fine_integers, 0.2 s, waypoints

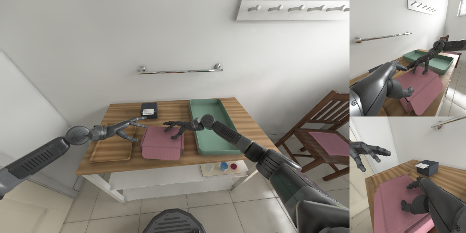R 497 -29 86, -36 64 -68, 82 57 10, 70, tips 22 39 122, 24 98 126, 4 150 106, -17 141 101, -39 123 85. L 440 141 178, -8 -61 -79, -84 47 -28, 80, tips 15 -33 124, 21 -106 124, 4 -150 106, -17 -142 100, -38 -124 84. Base. Head -5 42. Camera 86 -7 632, 72 -6 -69, -9 -100 0
49656,-2860,8644,-10635,-21473,-5946,6971,2215,3924,12228,2351,9840,12646,413,14952,10613,-1687,14138,10091,-3860,12282,8512,43988,14058,17819,12367,-23509,7486,7981,1538,-3322,12402,2088,-10628,12395,375,-14977,10602,-1684,-14171,10043,-3801,-12385,8442,0,0,0,-869,7321

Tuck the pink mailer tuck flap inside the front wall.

49501,-2802,8153,-10688,-21429,-5794,7625,1510,3296,12422,2395,9910,12673,413,14914,10618,-1690,14144,10085,-3934,12251,8551,42570,13607,18062,12146,-22743,6937,8003,1537,-3301,12406,2083,-10696,12382,368,-14978,10601,-1675,-14176,10037,-3830,-12266,8479,-7,6,0,-892,7298
